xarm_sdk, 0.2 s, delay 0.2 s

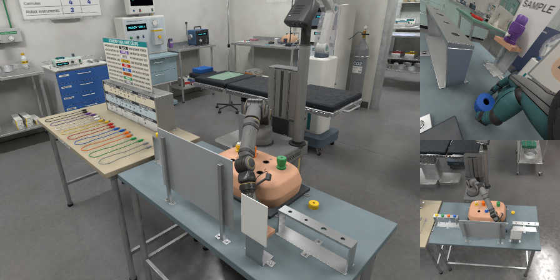R 551 403 18, -17 30 -94, 87 50 0, 25, tips 13 13 104, 13 64 105, 6 37 62. Base. Camera 1272 984 757, -60 -69 -40, -74 67 -4
arm.set_servo_cartesian([550.8, 403.5, 18.5, 179.8, -19.9, 120.1])
arm.set_gripper_position(259)
arm.move_thumb(13.0, 13.1, 104.2)
arm.move_index(13.1, 64.0, 105.0)
arm.move_middle(5.7, 36.6, 61.9)
base.move(0.0, 0.0, 0.0)

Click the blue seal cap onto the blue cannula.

arm.set_servo_cartesian([550.7, 404.0, 20.1, 179.8, -19.9, 120.1])
arm.set_gripper_position(61)
arm.move_thumb(14.1, 29.8, 101.4)
arm.move_index(14.9, 47.0, 101.2)
arm.move_middle(5.7, 36.6, 58.9)
base.move(0.0, -0.2, 0.0)
